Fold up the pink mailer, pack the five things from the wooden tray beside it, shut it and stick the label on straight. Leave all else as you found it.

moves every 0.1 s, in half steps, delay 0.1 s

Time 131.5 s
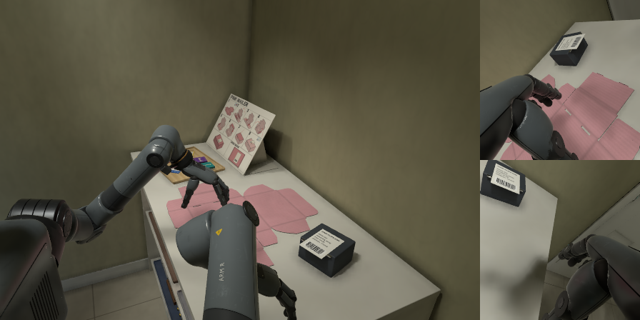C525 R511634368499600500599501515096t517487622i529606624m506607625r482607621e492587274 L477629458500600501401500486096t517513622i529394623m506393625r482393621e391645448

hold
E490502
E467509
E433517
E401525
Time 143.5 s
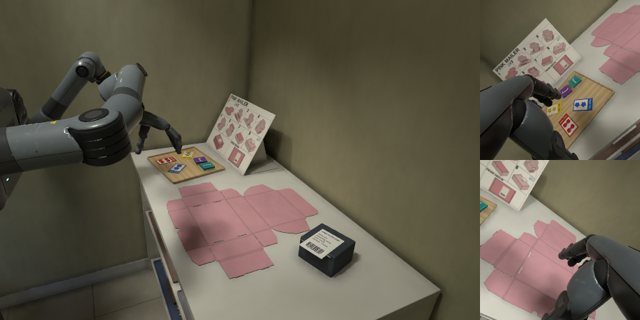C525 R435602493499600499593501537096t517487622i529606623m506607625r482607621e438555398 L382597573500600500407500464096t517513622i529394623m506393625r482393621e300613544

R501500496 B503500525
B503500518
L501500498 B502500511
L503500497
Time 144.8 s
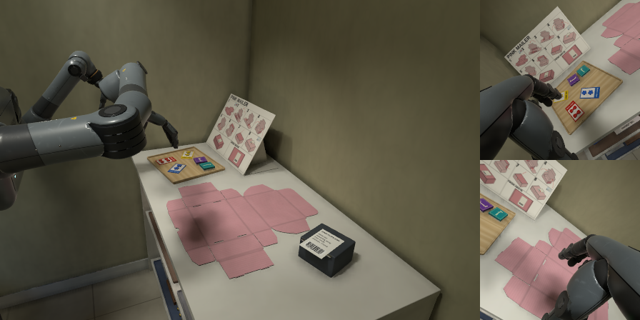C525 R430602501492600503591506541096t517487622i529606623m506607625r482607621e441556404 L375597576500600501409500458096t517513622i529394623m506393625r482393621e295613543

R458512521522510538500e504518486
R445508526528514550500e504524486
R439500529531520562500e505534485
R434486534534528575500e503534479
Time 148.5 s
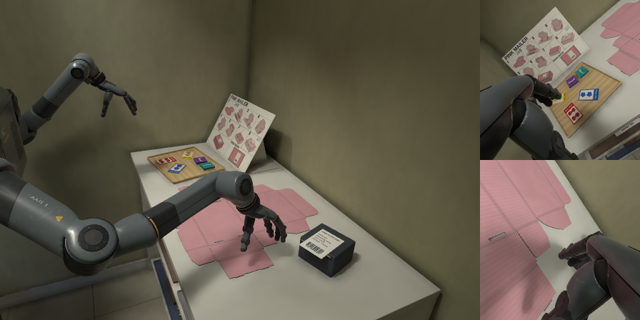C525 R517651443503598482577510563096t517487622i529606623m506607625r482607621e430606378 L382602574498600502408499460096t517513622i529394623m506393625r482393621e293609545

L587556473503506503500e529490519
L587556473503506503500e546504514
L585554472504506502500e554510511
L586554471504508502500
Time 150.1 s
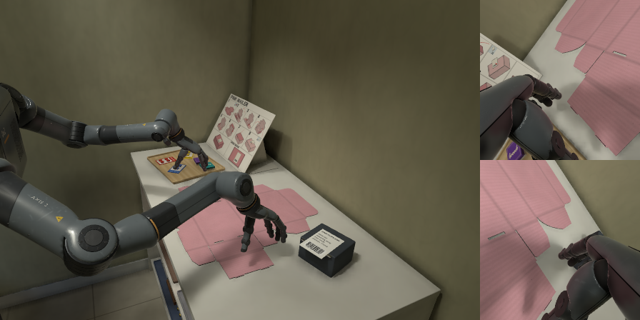C525 R518651442503598482577510563096t517487622i529606623m506607625r482607621e430606378 L457649552487599511403490478096t517513622i529394623m506393625r482393621e350613542

L581548475504506500500
L549530483504504500500
L517510492
hold
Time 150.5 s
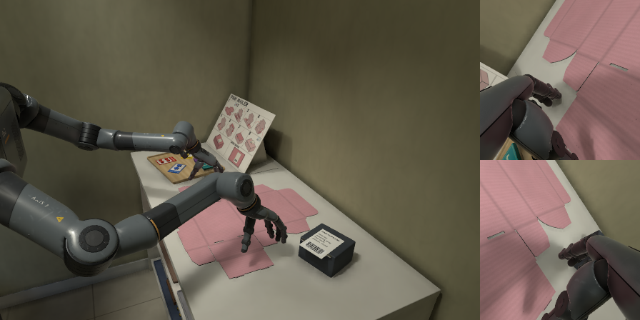C525 R518651442502598482577510563096t517487622i529606623m506607625r482607621e430606378 L469656548486598514403489481096t517513622i529394623m506393625r482393621e361611536

hold
hold
hold
R499534502 L500518500
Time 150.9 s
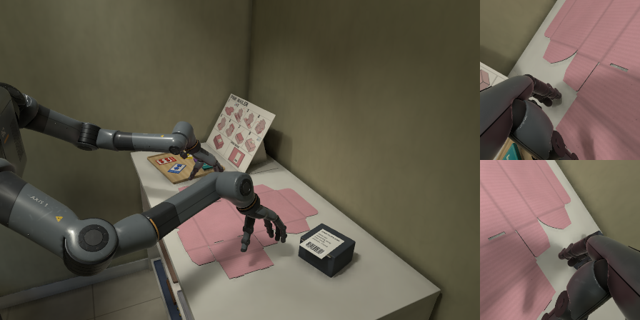C525 R518651442502598482577510563096t517487622i529606623m506607625r482607621e430606378 L468656548487598514402490481096t517513622i529394623m506393625r482393621e361611536

R497566503500498500500 L500536500498502499500
R497568501 L501540498
R499546497 L499530497
R498524499 L498516499
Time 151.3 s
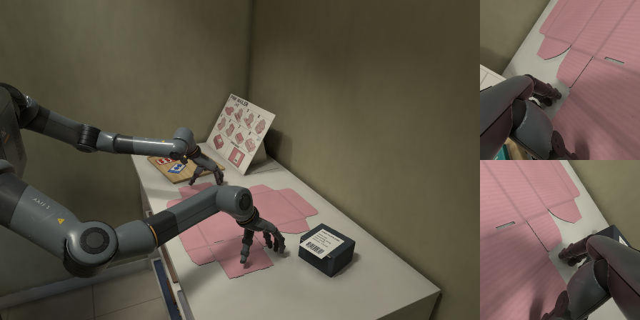C525 R517663443502598482576510564096t517487622i529606623m506607625r482607621e428609380 L469662548488598514402491481096t517513622i529394623m506394624r482393621e361613535

L496514498
L498514499
hold
R497506501 L495512496
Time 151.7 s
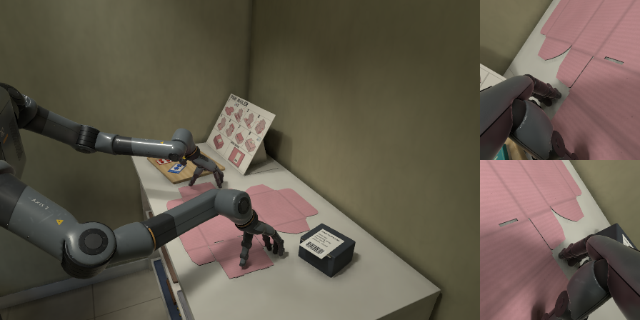C525 R517664443503598482576509564096t517487622i529606623m506607624r482607621e428610380 L469663548489598514402492481096t517513622i529393623m506393624r482393621e360613534

R476504505 L488508479
R454504505 L474504460
R441504495 L457504459m500502501
R438504483 L444504468
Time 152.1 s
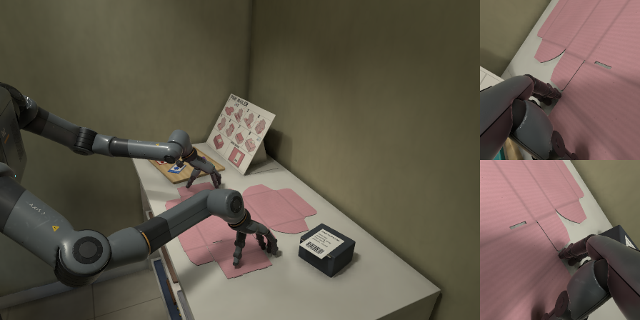C525 R509664443504598482577509564096t517487622i529607623m506608624r482607621e424613374 L464663542489598514402492481096t517513622i529393623m506391624r482393621e355617535

R437504478m500498501 L440504473i500501500m500503501
R439504479 L440506473m500503501
R439504479 L441506476m500503501
R439504479i500499500 L439506475e449510512
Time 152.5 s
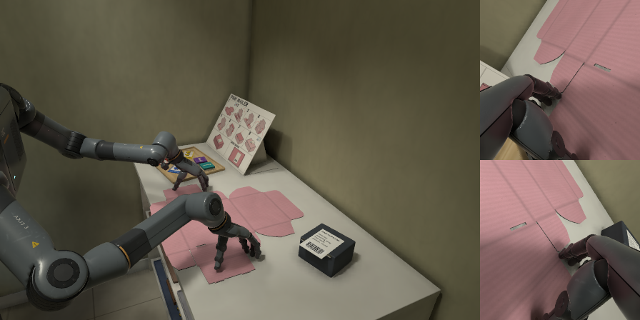C525 R496664438504598482577508563096t517487622i529606623m506608625r482607621e417616363 L451662537489598514402492481096t517513622i529394623m506392625r482393621e343621537

R438504477m500498500 L439506475i500502501
R438504477 L439506475m500504501
R440504477498500504500m500498500 L441506476
R444504477m500498500 L443506476i500501500
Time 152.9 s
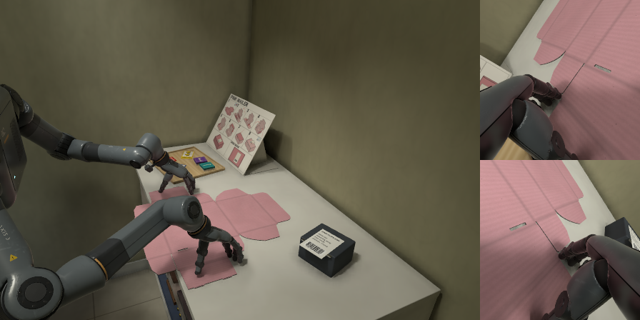C525 R483664433504598483577508563096t517487622i529606623m506607624r482607621e409618354 L438662532489598514402492481096t517513622i529394624m506392625r482393621e332623539

R454504481i500499501 L453506479
R465504486 L465506484
R481504494 L480506491
R495504498 Li500501500
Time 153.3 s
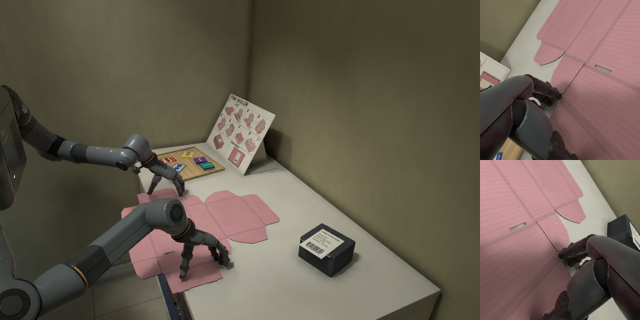C525 R476664429503598483577509563096t517487622i529606623m506606624r482607621e404618349 L431662529489598514402492481096t517513622i529395623m506393625r482393621e325624538

Ri500499500 Lm500503500
Rm500500501 Li500503501
R497498501 L500500500i500504502
R492470514 L509470513i499506502
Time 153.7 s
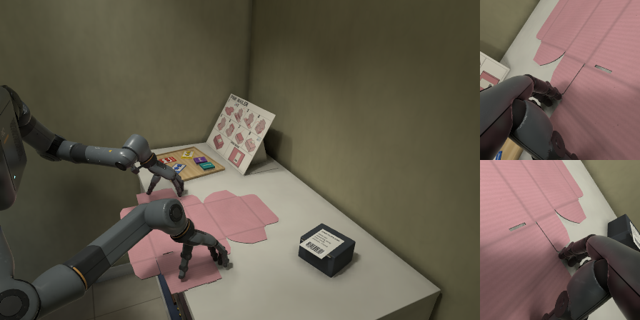C525 R476664429503598482577509563096t517487622i529606623m506607625r482607621e404618349 L431662529488598514402491481096t517513622i529396624m506395625r482393621e325624539

R483440532499500502500i500499500 L521440527499504502500i500505501m500501500
R466448555504506500500i500501500 L521448531500514496500i500498499m500498500
R446478570509512500500m500501499e503522532 L515478529498526490500i501494498
R436494579509512500500 L513494530499534488500
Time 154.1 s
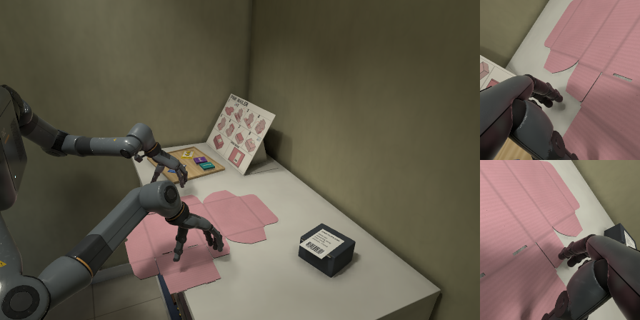C525 R468655440502599486580507560096t517487622i529606623m506606625r482607621e406620354 L435653535493599514401494492096t517513622i529397624m506394625r482393621e327620543

R437498581509510500500 L517496532499534488500i500496499m500499500
R439500582509510500500 L521496536497534488500i500498500
R438502579509510500500 L523498541498534486500
R438502579510510498500 L524498544498532486500
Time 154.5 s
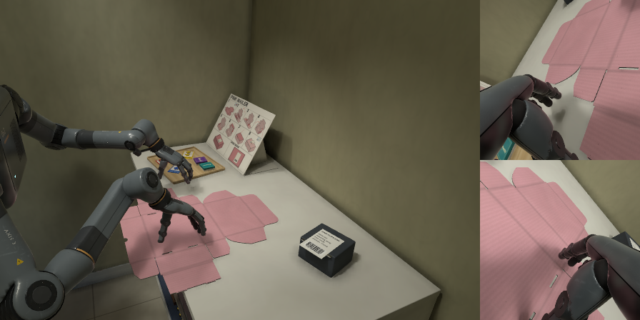C525 R454654458501600492584503554096t517487622i529606623m506607624r482607621e405627365 L440653542506599513402503519096t517513622i529393623m506393625r482393621e325615547

R438502580510510498500 L523498546499532488500
R436502579511512500500 L523498546499534488500
R439506578511512500500e486522560 L525498546497534488500
R446524570507508499500e486516551 L525498546499532487500
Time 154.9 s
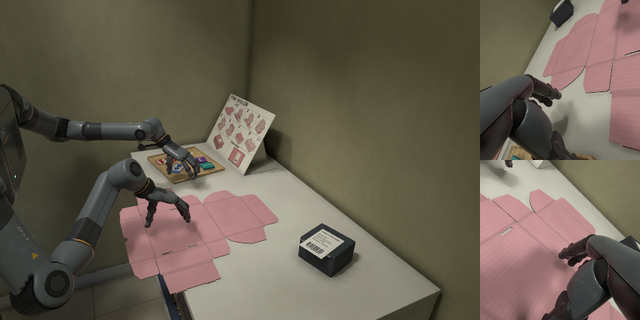C525 R440655476502600500589499546096t517487622i529606623m506607624r482607621e402633379 L446652552517598509411512543096t517513622i529394623m506393625r482393621e328609552

R456538555504504500500e485512539 L523498541499530487500
R475526531 L513498524499518493500
L506498507499506497500
R498502499
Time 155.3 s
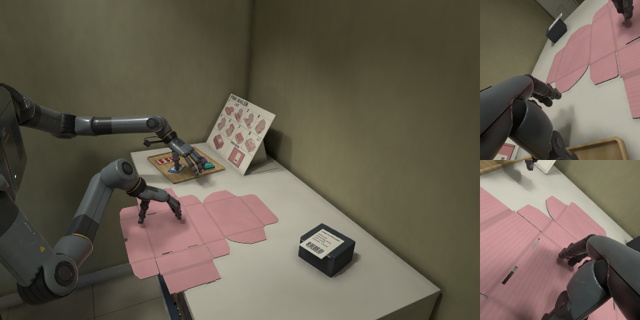C525 R434660484502600501590498544096t517487622i529606623m506607624r482607621e400635385 L449652558525597505419518556096t517513622i529394623m506393625r482393621e333607552

R499500497
hold
Lt517491502i501494497m500497499
Lt548462497i502482491m500485497r499493497
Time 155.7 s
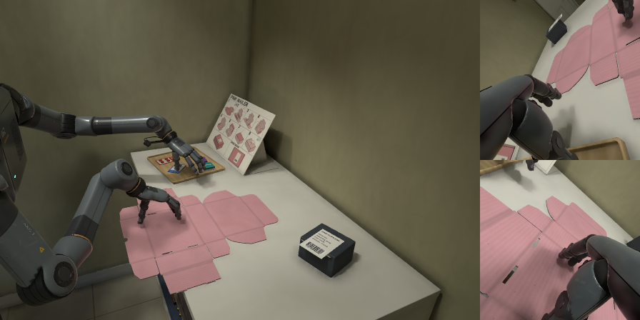C525 R434660483502600502590498544096t517487622i529606623m506607624r482607621e400635384 L449652558525597505419518555096t520512622i529393623m506393625r482393621e333607552

Lt560431480i503470480m500473492r498479491
Lt541411460i504469476m500463482r497474486
Lt499416454r497473481
Lt480445468i501490490r498483486
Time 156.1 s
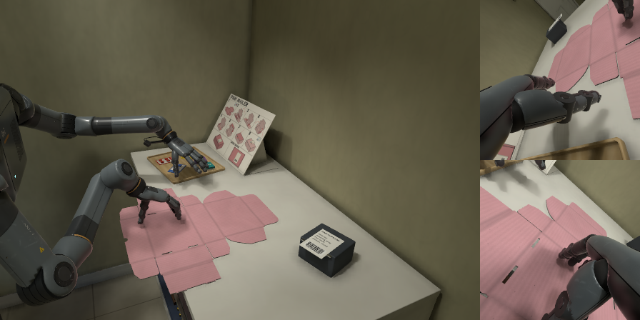C525 R434660483502600502590498544096t517487622i529606623m506607624r482607621e400635384 L449652558525597505419518555047t581424588i532364604m506356610r479367608e332607552

Li501495495m500492493r499490490
Li500496496m500495495r499495495
R500504500 L498504499t494497499i500499499m500495496
R498522499 L498536499i500499498
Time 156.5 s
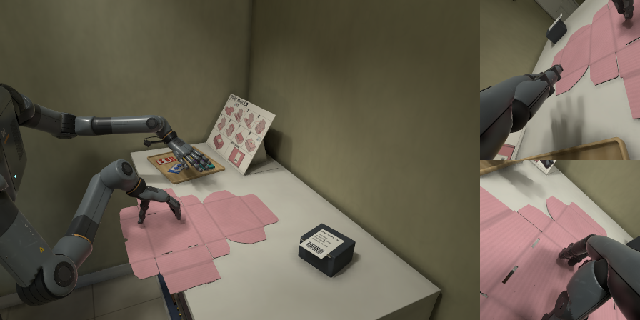C525 R434660483502600502590498544096t517487622i529606623m506607624r482607621e400635384 L449652558525597505419518555027t560398574i533359599m506348602r478356597e332607552

R496536498501500498500 L498570499i500499498
R495528498506502487500 L496584498
R493510497511502476500 L496578498i500498497
R491510496512500473500 L499548497
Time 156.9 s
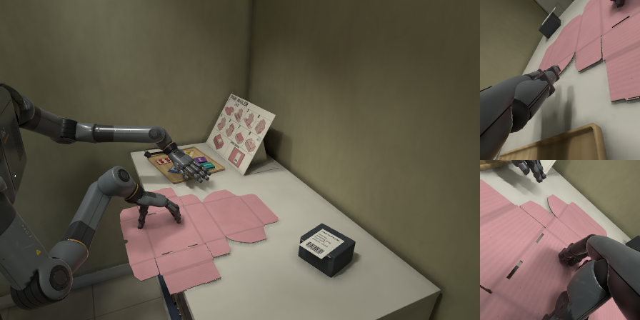C525 R434664483511599506589488543096t516486622i529606623m506608624r482607621e397635381 L449668558524597505419518555028t558397574i533358597m506347602r478356597e334612548

R493510497513500471500m500499501 L501516498i500499499
R493510497513500471500
R493510497515500472500
R494510495515500472500t502501501e494498473
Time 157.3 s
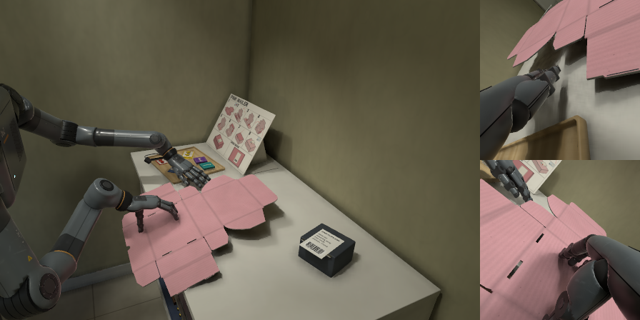C525 R433664483532593516584464540096t516487622i529606623m506608625r482607621e394636375 L449670557525597505419518555028t558397574i533357596m506347602r478356597e334613547

R494510495513500471500
R495510498513500471500
R496510498512500473500 L504500495
R498510499509498484500m500498500 L520500461
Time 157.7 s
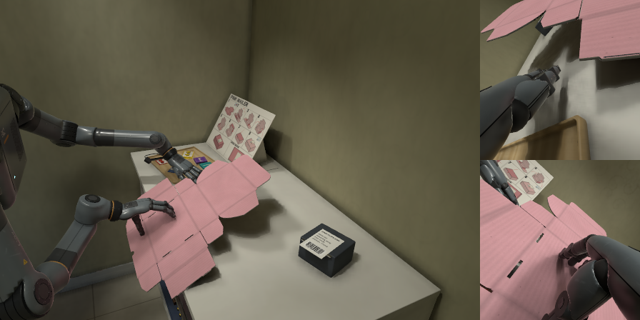C525 R432665482552582525574443536096t517487622i529606623m506608625r482607621e393636372 L449670557525597505419518555028t558397574i533357596m506347602r478356597e334613547

L536500424500502500500
R502506501500500500500 L544500408
R504506502499500502500m500497501 L543500410
R505506502494500513500 L533502432e524508485
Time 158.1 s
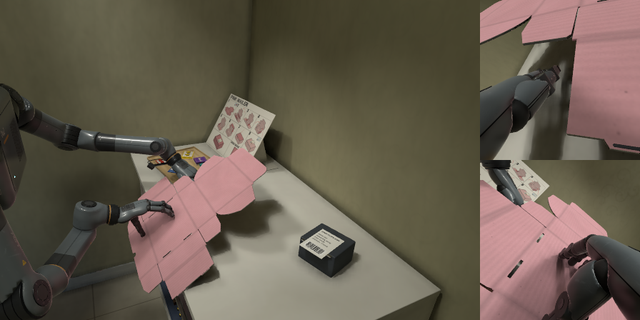C525 R432665482553581526573441535096t517487622i529606623m506608624r482607621e393635371 L457670539524597505419517556028t558397574i533357596m506347602r478356597e340617543

R509504504489502524500 L522500455
R511506505487502529500m500496501 L515502472
R512508503484500530500 L512502479
R510510502486500531500e511500520 L510502483
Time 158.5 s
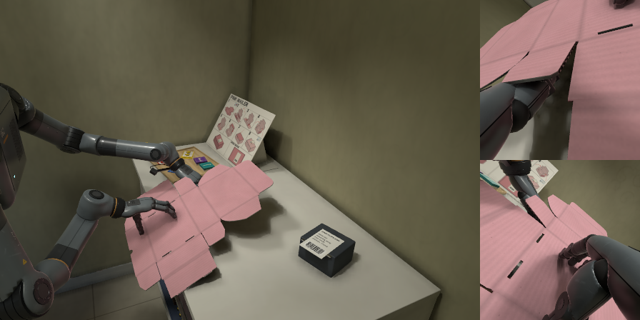C525 R432664483536591518582459540096t517486622i529606623m506608624r482607621e393636374 L461670531524597505419518556028t558397574i533357596m506347602r478356597e343618541

R509512504486500531500t502502501 L508502486
R509514504484500530500 L506500492m500502502
R509516504486500531500
R507518503485500533500m500496502 L503496497t499499500
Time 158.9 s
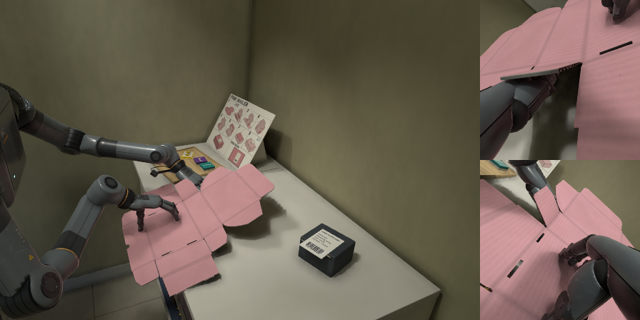C525 R433664483517598509588480543096t517487622i529606623m506608624r482607621e396636379 L461671530524597505419517556027t557397574i533357596m506349604r478356597e343618540

R505520502485500533500 L503492497500502500500m500499498
R504520502489498524500 L495478491497508501500t501500500m500498497
R500520500493498515500m500495503 L487464485495514502500t502500500
Rm500495503 L482462481492522503500m500499499
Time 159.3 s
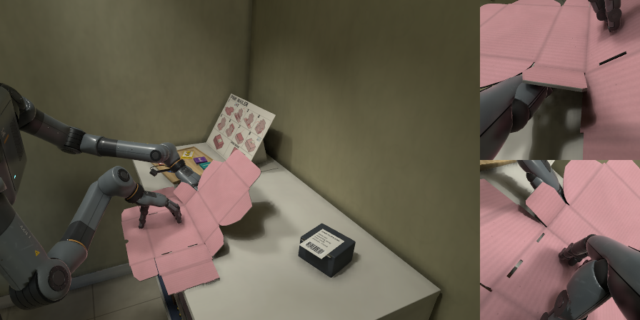C525 R434664483506600504590493543096t518488622i529606623m506608624r482607621e397636383 L460669529523597503422517560027t556396574i533357596m506347601r478356597e343617542

L480472480491526505500
Rt499500500 L477482479493528506500
L469490475493528506500
L464496477496518505500t504501499
